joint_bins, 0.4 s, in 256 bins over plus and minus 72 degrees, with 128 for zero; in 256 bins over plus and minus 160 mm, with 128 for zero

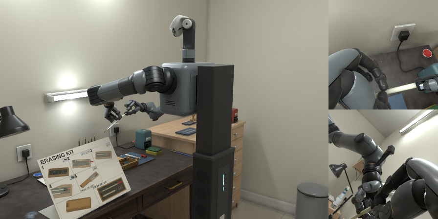R joints 54 47 -87 55 23 78 49, 613 -109 289, 8 89 -46, 3 46 89, 0, tips 16 33 124, 24 53 126, 6 43 75, -13 40 67. L joints 63 39 -70 90 71 -52 82, 616 -41 245, -34 -58 -74, -90 -3 43, 0, tips 17 -37 108, 24 -51 110, 6 -45 63, -14 -43 56. Torso joints 756. Base. Camera -901 1301 696, 64 -75 -19, -76 -65 0

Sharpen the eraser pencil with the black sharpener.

127 128 129 131 130 123 129 0 129 136 125 128 121 124 128 128 124 128 128 124 128 128 128 128 128 128 128 0 128 128 128 128 128 128 128 128 128 128 128 128 128 128 128 128
